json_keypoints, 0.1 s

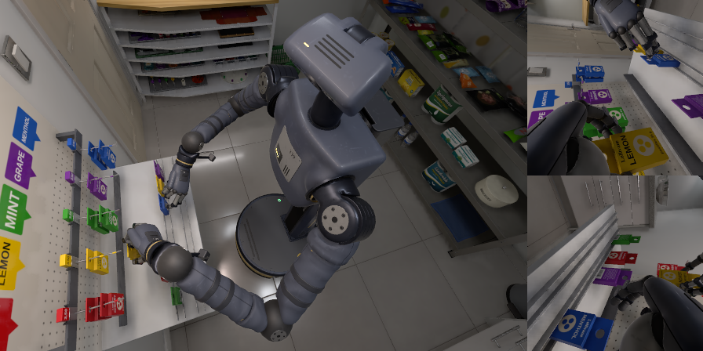R 492 -104 119, 70 -2 -71, 3 100 0, 62, tips 15 8 124, 24 85 125, 6 85 126, -10 40 66, -22 39 59. L 579 93 241, 70 0 -71, 1 100 1, 47, tips 14 -13 124, 24 -76 125, 6 -76 125, -10 -43 56, -22 -41 51. Base. Camera 346 311 948, -23 -42 -88, -94 31 9
{"right": {"points": [407.4, -101.6, 204.0, 490.8, -145.2, 118.9, 492.9, -63.0, 118.6], "thumb": [15.0, 8.0, 124.4], "index": [23.7, 85.0, 125.3], "middle": [6.2, 85.4, 125.8], "ring": [-10.0, 40.4, 65.8], "little": [-21.6, 38.9, 59.3]}, "left": {"points": [494.9, 92.3, 326.7, 579.1, 126.2, 241.3, 578.6, 58.9, 240.6], "thumb": [13.8, -13.5, 124.1], "index": [24.0, -75.8, 125.1], "middle": [5.9, -76.0, 125.4], "ring": [-10.2, -43.1, 55.9], "little": [-21.8, -41.5, 50.8]}, "base": [0.0, 0.0, 0.000]}

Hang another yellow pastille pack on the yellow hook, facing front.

{"right": {"points": [413.3, -102.7, 194.8, 497.1, -145.7, 109.8, 498.4, -63.2, 109.5], "thumb": [14.9, 8.1, 124.4], "index": [23.6, 85.2, 125.3], "middle": [6.1, 85.6, 125.9], "ring": [-10.0, 40.5, 65.9], "little": [-21.4, 38.8, 59.3]}, "left": {"points": [496.6, 92.2, 324.4, 582.0, 118.0, 240.0, 581.7, 65.0, 240.1], "thumb": [14.0, -25.6, 122.6], "index": [23.0, -70.8, 125.0], "middle": [5.9, -69.0, 123.4], "ring": [-10.6, -42.7, 55.4], "little": [-21.4, -41.5, 50.7]}}
